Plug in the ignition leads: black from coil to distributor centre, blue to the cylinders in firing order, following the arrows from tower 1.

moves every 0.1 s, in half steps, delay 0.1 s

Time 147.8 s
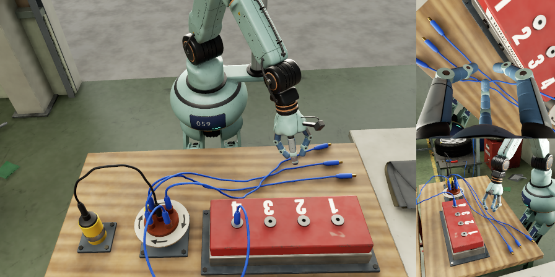C544 R550699434518595475408507461033t500476647i521512647m479512647e500588511

R552532569518500465500
R552534569520498466500
R550534568523498467500
R549536566525498468500
R549542566527496472500
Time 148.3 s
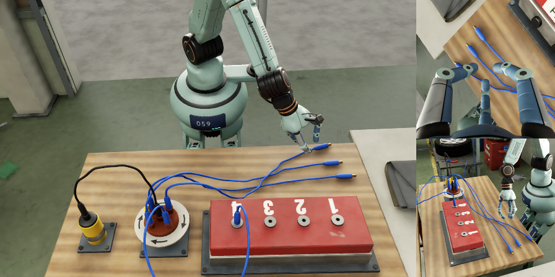C544 R566708456549587492417544466033t500476647i521512647m479512647e501589511

R547546565530496475500
R544550563531496479500
R544554561530496482500
R538556551521498487500
R531556536511498494500
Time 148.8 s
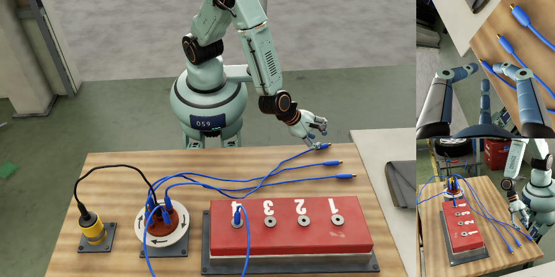C544 R578722475564576515427566479033t500476647i521512647m479512647e509597500

R520546523
R511532509
R505516503499500498500
hold
hold
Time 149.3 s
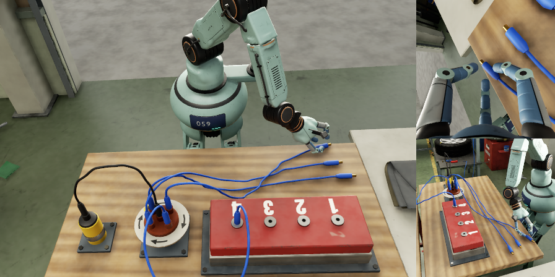C544 R582731479565574518429567481033t500476647i521512647m479512647e516605495

R499500498
hold
hold
hold
R500502500
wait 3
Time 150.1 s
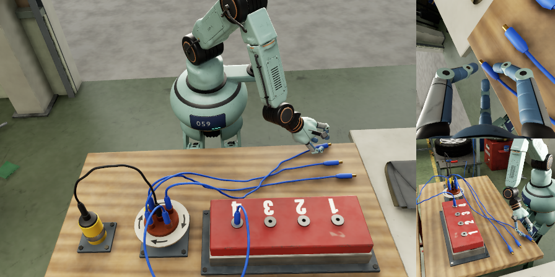C544 R582731479565574518429567481033t500476647i521512647m479512647e516605494

R504512507t500502499i497498499m504498498
R506524513t500507497i491495496m510495495
R506528511t500503499i497498498m504498498
R501524504t500505498i493496497m507496497
R500520500t500501502i500500503m499501503
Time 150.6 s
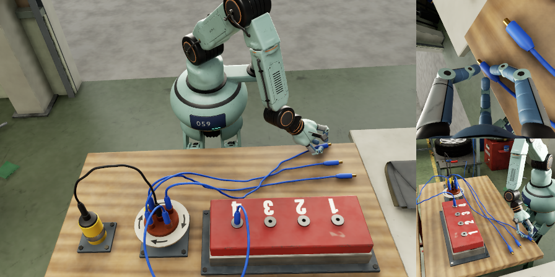C544 R583736481565574518429567480021t500480645i515509644m485508644e519608493

R500518500m499501503
R500514500t500501502i505504502m495504503
R500512500t500504500i505505501
R502510499500500500500t500505500
Rt500503498i496502500m503502500
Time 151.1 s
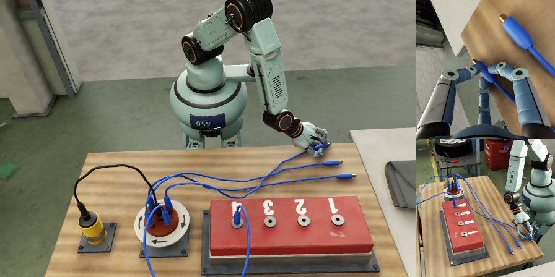C544 R583738481565574518429568480017t500482647i515505644m485505644e520610491

Rt500505497i493500499m506501499
hold
hold
R501500502t500506498i494501499m507501499
R501488502t500507497i493500498m508501498
R500472500i491498496m509499496
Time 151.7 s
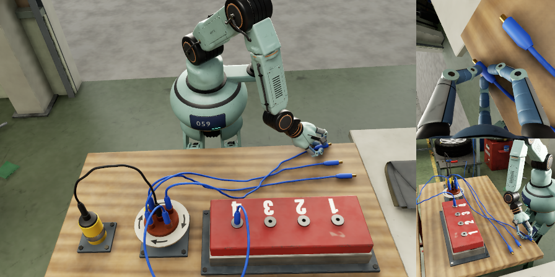C544 R583738481565574518429568481014t500486645i514506645m486506645e520610491

R499456496498500501500i489495494m511496494
R489442485492500503500i488495493m512495493
R480432471485500507500t500503499i487495493m513495493
R473430458477500514500i486495493m514496493
R469430451470498518500t500504498i485495492m515496492
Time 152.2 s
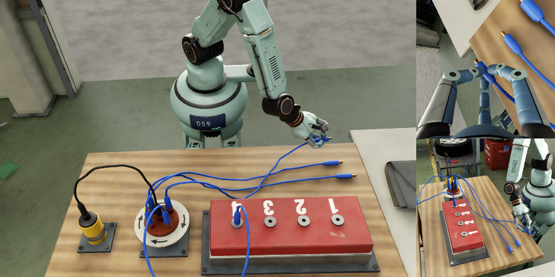C544 R581725477563576513427565477011t500488644i513505644m486505644e513600499

R467436446468498519500t500505498i484495492m516495492
R466444444471498520500i483494491m518495491
R464450442474498523500t500506497i482494490m519494490
R464454442475498525500
R466458442475498525500m519495489
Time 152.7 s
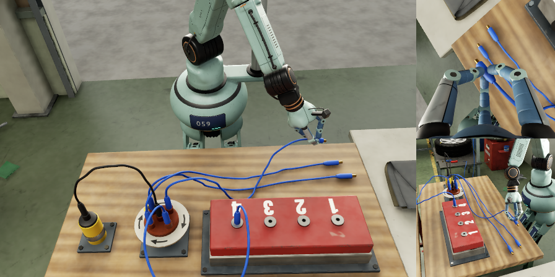C544 R570707460547588490418539459010t500489644i513505644m487505645e504589512

R466460444477500527500i481495489
R463462441478500530500t500505498
R461464435479498532500
R461464433479498532500t500504498m520495489
R458466432482498534500
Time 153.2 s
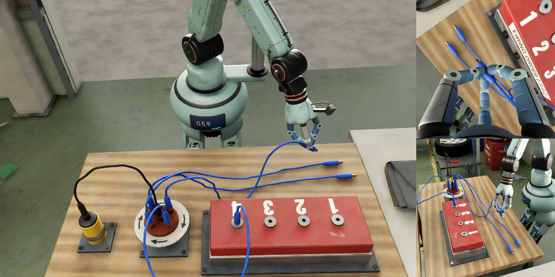C544 R561696443524593472412509452010t500489644i513505644m487505645e501586516

R458470432484498535500m520496489
R460472431485498537500i480495489
R460474429487498536500
R459478427489496537500
R458482425494496538500
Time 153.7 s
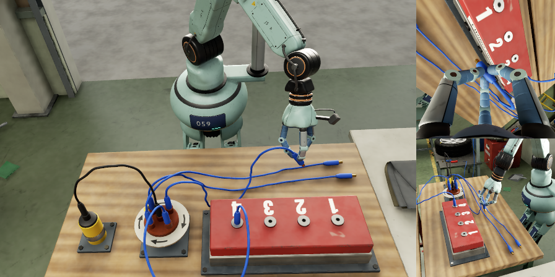C544 R550688425499592460415478451010t500489644i513505644m487505645e504589511

R458488423496498537500t500503499i480496489m520497489
R458494423496498537500
R454502420498498539500
R454516420500498538500
R458530423501498535500
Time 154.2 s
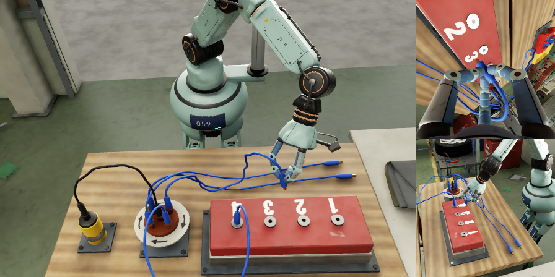C544 R536685402467583456431447450010t500489644i513505644m487505645e511599499

R468546443503498528500m521497489
R480558465502498518500t500502499
R493550485501500510500i480496489
R499536496
R500518500t500510495i483492491m517493491
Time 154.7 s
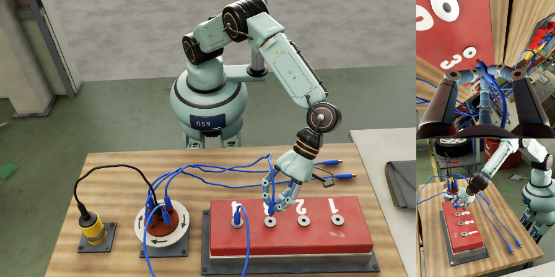C544 R530696391452577457443436449010t500489644i513505644m487505645e517614486

hold
R501502502
Ri482492490m518493490
hold
hold
